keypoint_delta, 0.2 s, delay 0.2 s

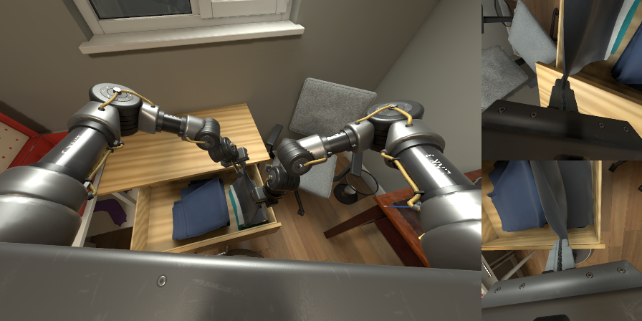R 72 621 238, -26 96 2, 92 25 29, 4. L 9 612 427, 37 86 35, -90 42 -10, 3. Base. Head 3 54. Camera 890, 0 81 58, 100 0 0

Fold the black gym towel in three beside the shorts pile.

R488474490495497501486496499 L479477493507498496499502495 B500500500 E499500
